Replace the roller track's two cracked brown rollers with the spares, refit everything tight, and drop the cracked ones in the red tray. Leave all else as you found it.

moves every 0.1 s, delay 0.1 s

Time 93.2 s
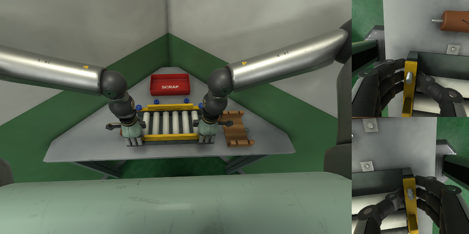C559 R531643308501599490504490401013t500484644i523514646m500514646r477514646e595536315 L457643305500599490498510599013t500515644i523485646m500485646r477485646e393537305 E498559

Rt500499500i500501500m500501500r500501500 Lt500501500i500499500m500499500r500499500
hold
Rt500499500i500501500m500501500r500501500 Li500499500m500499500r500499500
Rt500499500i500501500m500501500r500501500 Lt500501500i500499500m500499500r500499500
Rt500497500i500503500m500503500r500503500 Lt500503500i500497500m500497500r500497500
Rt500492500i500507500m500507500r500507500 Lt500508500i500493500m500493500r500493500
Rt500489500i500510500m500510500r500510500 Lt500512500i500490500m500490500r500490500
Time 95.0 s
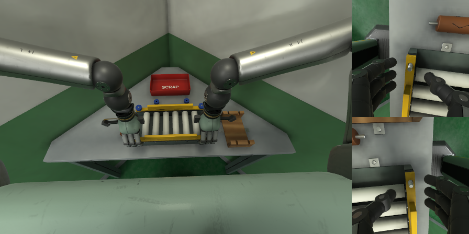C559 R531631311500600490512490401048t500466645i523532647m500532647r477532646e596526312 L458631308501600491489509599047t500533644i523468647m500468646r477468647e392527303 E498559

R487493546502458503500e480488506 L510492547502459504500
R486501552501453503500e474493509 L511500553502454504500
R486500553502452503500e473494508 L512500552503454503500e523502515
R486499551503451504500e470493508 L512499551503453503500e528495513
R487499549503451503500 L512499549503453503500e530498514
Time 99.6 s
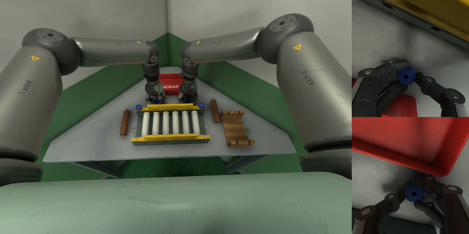C559 R517653370501600499591500541023t500487641i523509642m500528648r477508641e561542323 L472653368499600499406499465023t500511640i523492642m500471648r477494642e429547319 E498559

R500485499t500516494i500496500r500498501 L500485499t500487495i500502501m500526493r500502501
R500470499t500513495i500502502m500474492 L500470499t500491497i500498502m500524493r500498502
R500456499t500510497i500506503m500477494r500503502 L500456498t500494499i500495503m500522495r500495503
R501450496500499500500t500505499i500508504m500479495r500505502 L500449496500499500500t500498500i500494502m500519495r500494502
R504454485500494500500t500501500i500511504m500482495r500507502 L496453485500495500500t500500501i500493502m500516496r500494502
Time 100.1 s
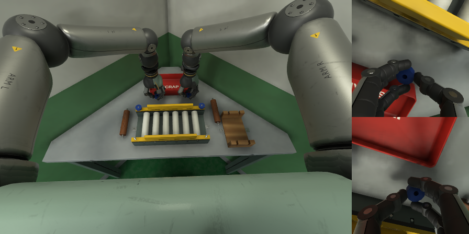C559 R516636369500600500591500541024t500487642i523506643m500529648r477508643e564531321 L472636368499600500407499464024t500514643i523490644m500472648r477492643e425537317 E498559

R509466471499488500500t500498501i500512504m500483496r500507502 L493466471500490500500t500501501i500494502m500514497r500494502e477474490
R512481459499482500500t500496501i500513504m500487497r500507502 L489481459500485500500t500502501m500512497r500495502e471477487
R514492451500477500500t500497501i500509503r500506502 L486492450500481500500i500497501m500510497r500496501
R515498447500476500500i500501500 L486498447500480500500t500500499m500508498r500497501e466494486
R515499448499476500500t500504499i500496499m500489497r500501500 L486500448500480500500t500499499i500498500m500506498e472492486
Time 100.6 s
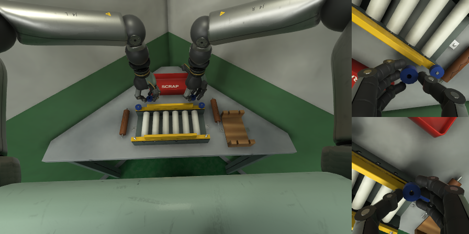C559 R523626348500600500572500570026t500479645i523518647m500522647r477517646e580519316 L466626346500600500420500440026t500521645i523484646m500477647r477485646e408526310 E498559

R516500448499476500500t500509497i500494498m500488496r500497499 L485500447499480500500t500498499m500507498e474496486
R515499448499477500500t500512496i500495498m500488496r500496499 L486500447499480500500t500494498i500501500m500508498r500501500e473501486
R515499447499476500500t500511496 L486499446500480500500t500490496i500503499m500509497r500503499e475504486
R515499448500476500500t500510497 L486499447500480500500t500486495i500505499m500511497r500505498e477503486
R514499452500478500500t500508497m500489497 L487499451499481500500
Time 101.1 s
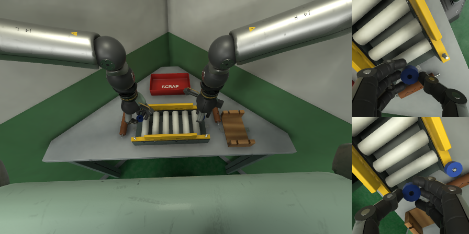C559 R531626320501600500534500594025t500480645i523512645m500523647r477514645e592514309 L458626318500600500448500415025t500520644i523486645m500478647r477487645e393526302 E498559

R512500458499481500500t500507498e510496493 L489500457499484500500t500489496m500513496r500502499
R508504473499488500500r500501500e504499497 L493504472500490500500t500491497m500513496
R504507487499494500500t500506499i500501501 L496507486500494500500t500493498m500512497r500499501
R501505495 L499505494t500495499i500499500m500511497r500498501
Rm500488497 L500502498t500496499i500498501
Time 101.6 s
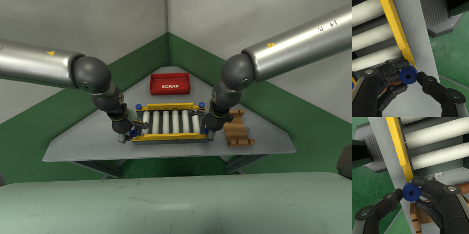C559 R534628308500600499514501599025t500480645i523513645m500523647r477514645e595514308 L455628305500600500464500407025t500519644i523488645m500476648r477488645e388528299 E498559

Rt500505498m500490497 Lt500497499m500510497
Rt500504499i500501501m500491498r500502501 Li500497501r500498501
R501499499500499500500t500502499i500502501m500493498r500503501 L500499499500499500500t500498500m500509498r500498501
R501502500501493500500 L500502498500495500500
R500504500501487500500t500502499i500502500m500494499 L500504497500491500500t500496499m500510497r500499500
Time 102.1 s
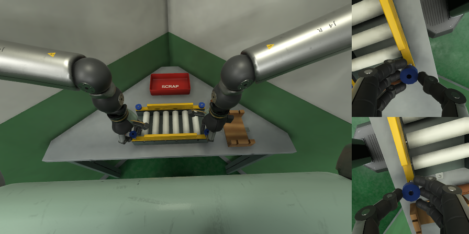C559 R534628308500600500510500600026t500478645i523515646m500522647r477517646e595514308 L454628305500600500467500406026t500521645i523485646m500478647r477486646e388529299 E498559

R500504499501490500500t500503499i500501500m500493498 L500504498500493500500m500508498
R500503499t500506498i500499499m500492498r500499500 L500503499t500496499m500507498r500499500
R500503499t500508497i500498499m500491497 L500503499i500499500
R500503499t500509497m500490497r500498499 L500503498
R501504499t500509497i500498499r500498499 L500503499
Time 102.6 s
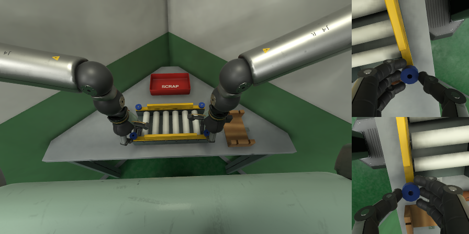C559 R534630308501600500501500600025t500479645i523514645m500522647r477516646e594515309 L454631305500600500473500404026t500521645i523484646m500478647r477485646e388530300 E498559

R500504499t500509497m500489497 L500504499
R500502499t500510497i500498500r500498500 Lm500508498
Rm500488497 Lt500494498i500501500r500501500
Ri500499500m500488496 Lt500492498i500502500m500508498
Rt500507498m500489497
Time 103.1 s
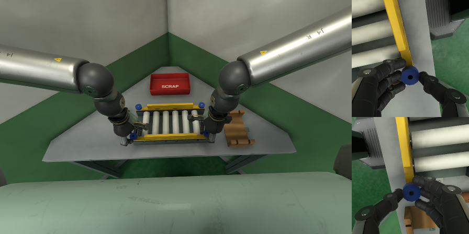C559 R534632308501600501501499600025t500480645i523512645m500523648r477514645e594516310 L454631305500600500473500404025t500522645i523485646m500479647r477486646e388531300 E498559

Rt500504499i500502500m500491497r500502500 L500501499
Rt500502500i500503501m500492498r500503501 L500498499t500493498
Rr500503501 L500494499t500494498i500499500m500507498
Rt500502499i500502501 L500493499t500495498m500507498r500499500
Rm500493498 L501495499t500497499i500498500
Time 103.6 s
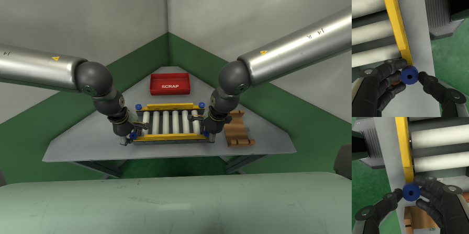C559 R534632308501600500501500600026t500479645i523515646m500522648r477516646e594516310 L454630304500600500473500404026t500521645i523485646m500478647r477486646e387530299 E498559

Rt500502499i500501500m500494498r500501500 L501497499m500507498
Rt500503499m500493498 Lt500495499i500499500m500509498
Rt500506499i500499500m500492498r500499500 Lt500493498i500502500m500510498r500501500
Rt500509497i500498499m500491497r500498499 Lt500491497i500503499m500510497r500502499
Rt500510497i500497499m500490497r500497499 Lt500492497i500502499
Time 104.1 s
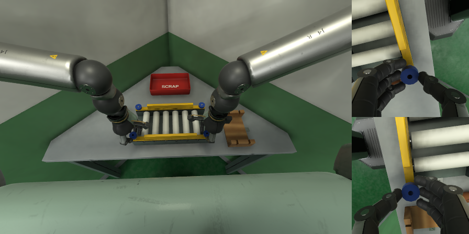C559 R534632308501600501501499600026t500478645i523515646m500522647r477517646e594516310 L454629305500600500473500404026t500521645i523485646m500478647r477485646e387529299 E498559

Rt500508497i500498499m500491497r500499499 L500502499500499499500t500493498m500509498r500501500
Rt500506498i500499500 L499504500501499499500t500495498i500499500
Ri500501500m500491497r500501500 L499504500m500510497
Rm500490497 L500503499t500495499
Rm500489497 L501504499
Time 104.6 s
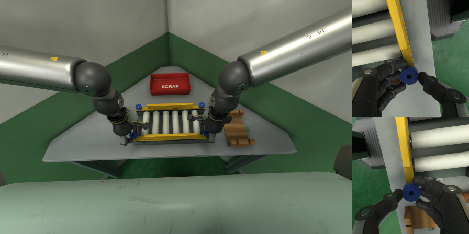C559 R534632308501600501501499600025t500480645i523513645m500522647r477515645e594516310 L454631305501600501474501404025t500521645i523486645m500478647r477487646e387531299 E498559

Rt500507498i500499500r500499500 L501504499t500494499
Rm500488497 L501502499
Rt500508498 Lm500508498
Lt500495499r500499500
Rt500507498m500490497 Lt500497499i500499501m500507498
R500500499t500508497m500488496 Lt500496498m500509497
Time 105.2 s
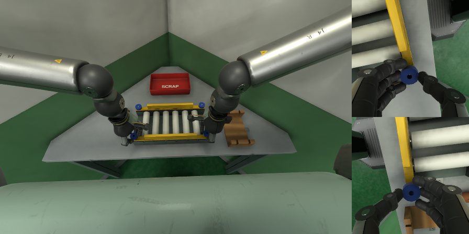C559 R534632308501600501501499600025t500480645i523513645m500522648r477515645e594516310 L454632305501600500474501404026t500521645i523485645m500478647r477486646e387532300 E498559

R500503498t500515494i500496499m500484495r500496499 L500502498t500489496i500503499m500512496r500503499
R501506498t500521491i500493497m500481493r500493498 L500504498t500481492i500508497m500516494r500507497
R501507498t500521491i500493497m500480493r500493498 L500506498t500476489i500510496m500519493r500510496
R500506499501504500500m500478492r500495498 L500506499500503500500m500521493e502502502
R499503500501523501500t500518493i500496499m500477492r500498499 L500504500500523500500t500481492r500504499e501499501
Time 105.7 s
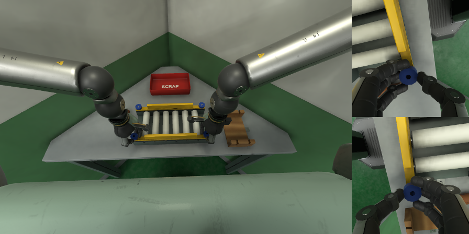C559 R535634308501600501502499600024t500483644i523509643m500524648r477508643e593518311 L454635304501600500473501404024t500517643i523492643m500476647r477493643e387533300 E498559

R499501500500544501500t500516493i500500501 L500501501500544500500t500483493i500501500m500523492r500501500e500497500
R498501501500555501500t500515494i500502502m500481495r500501501 L500500501500555500500t500484494r500499501
R498501501500557500500t500514494i500503502m500482495r500502501e500505503 L500500501500557500500t500485494i500499501m500522493r500498501
R499500502500557501500t500513495i500503501m500483495 L500500501500557500500t500486495i500498501m500519494
R499500502500558501500t500512496r500502501e502505501 L500500501500558500500t500488495m500517495r500498501e503495500
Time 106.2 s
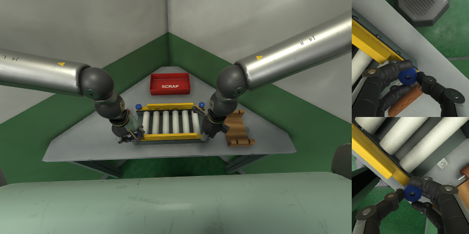C559 R534635308501600501576499565024t500482644i523508644m500524647r477508643e594521312 L454635305501600501410501456024t500517644i523494643m500476647r477494643e387532300 E498559

R500500502500556501500t500511496m500484495r500502501 L501500500500556501500t500489496i500497501r500498501
R500500502500557501500t500510496 L501500500501557501500t500490497r500497501
R501501502500557501500i500502500r500502500e503505500 L501500500500557500500m500519495e503497501
R501500502500556501500i500502501m500483495 L501500500500555500500
R501500502500556501500m500482495r500501500 L501500499501555501500
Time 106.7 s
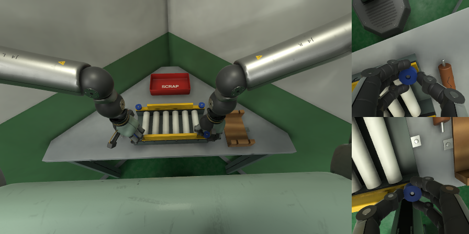C559 R534635308500600501594500467024t500481645i523510644m500523647r477511644e595524312 L454635306501600500417501556024t500518644i523491644m500476647r477491644e388530300 E498559

R502500502500557501500t500514495i500499500m500480494r500499500 L501501499501556501500t500490496m500518494e505495503
R502500501500557500500i500497498m500481494 L501501499500557501500i500499500
R502500501500556500500i500496498r500498499e502504500 L501500499500556501500m500516495r500499500
R502500501500556500500m500480494r500499500 L500500499500556500500t500490497i500499501m500517495
R503500500500556501500 L500500499501555500500t500489496r500501500e502496500
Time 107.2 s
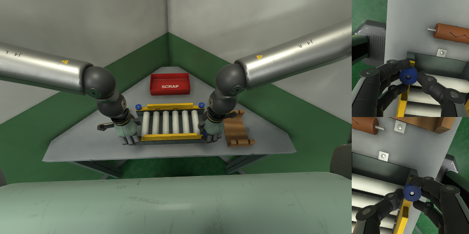C559 R534635309500600500518500402024t500482645i523509644m500523647r477510644e597527312 L455635306501600500508500600024t500519645i523490644m500477647r477491644e390528301 E498559

R503500499501557501500i500499500m500481494 L500500498501555500500t500487495i500501500m500518494
R502500499500556500500e502504500 L501500498501555501500e504495502
R502500499500557500500t500512495i500501500m500483495 L500500498501557500500
R502500498500557500500m500484495r500501500 L500500498501557500500t500488496e503495501
R501500498500556500500t500511496i500501501m500484496 L500500498501556500500t500489496
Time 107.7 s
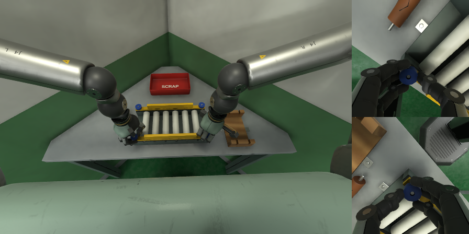C559 R535635309500600501424500435024t500482645i523509644m500524647r477510644e600529311 L455635305501600500590499544024t500519645i523491644m500477647r477492644e391525301 E498559

R501500498500557500500m500481494e500504501 L500500498501557500500m500517495
R500500497500557500500m500480494 L499500498500557500500i500499500r500499500
R500500497500555500500 L499500499500555500500t500490496e496508499
R500500498500555500500e502504500 L499500499501555500500t500490497
R499500498500555500500t500511496m500484496 L499500499501556500500t500489496
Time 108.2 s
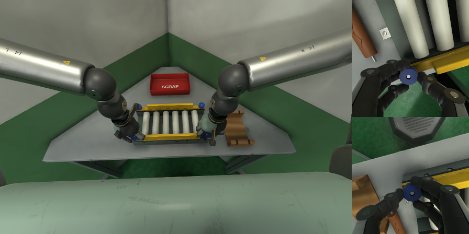C559 R535635308500600501406500534024t500481645i523509645m500523647r477511644e601532311 L455635305501600500583499444024t500519645i523490644m500477647r477491644e391526301 E498559

R499500498500557500500e498503502 L499500499501557500500t500488496i500501500m500518494r500501500
R499500498500553501500t500510496i500501500m500483495 L499500499500552500500
R499500499500533500500r500501500 L499500499500532500500
Rm500484495 L500500499500513500500
Rm500482495r500501501
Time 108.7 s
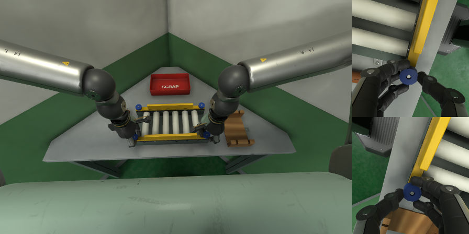C559 R535635308500600501460500592024t500481645i523510645m500523647r477511644e600534312 L454636305501600500516500401024t500519645i523491644m500477647r477492644e391525301 E498559

Rt500511496m500482494 Lt500489496i500499500m500517495r500499500
R499499499t500509497m500486496r500499500 L500499499t500492497m500512496
R499494500t500503499m500495499r500499499 L500494500t500497499i500499500m500504499r500499500
R499489502500496500500t500499500m500501500r500500499 L500489502500496500500t500501500m500499500
R499489501501477500500r500501500 L500489502500477500500
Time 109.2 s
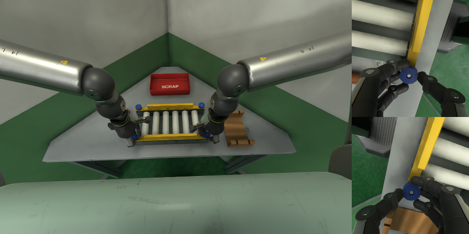C559 R535634308501600500458500591026t500479646i523510645m500523647r477511644e601532311 L454634305501600500517500402027t500521645i523490644m500477647r477491644e390524300 E498559

R499493500501457500500t500500499i500501500m500502500r500502500e499491498 L500493500500456500500t500500499i500499500r500499500e499498498
R500498499500447500500t500499500i500504501m500503500r500505501e498493499 L500498499500446500500t500501500i500497501m500498500r500497501e499501499
R500499500500445499500t500495500i500512501m500505500r500510502 L500499499500444500500t500505500i500490502m500495500r500489502
R500499499500445499500t500494500i500513501r500511502 L500500499500443500500t500506500i500487502r500486502
R500499499500444499500m500502499e499497500 L500500499500444500500m500497499e500504501
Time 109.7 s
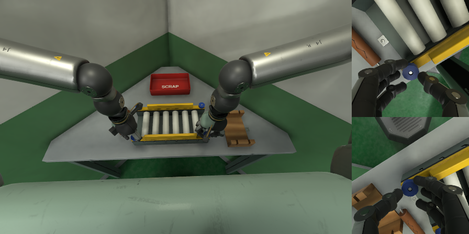C559 R534632308500600501402500522034t500476645i523519646m500527647r477519646e600529311 L454632305501600500590499456033t500524645i523482646m500473647r477483646e389525299 E498559

R500499499500444500500m500499500r500505501 L500499499500444500500i500493501m500500499r500493501
R501499499500446500500i500503501m500498500e499497499 L500499499500445500500m500502499
R501500498500444499500m500498500 L500500498499443500500m500503500r500498500
R500500499500445499500r500501500e497495500 L500500499499444500500m500502500e499503501
R499500499500445500500 L500500499500444500500
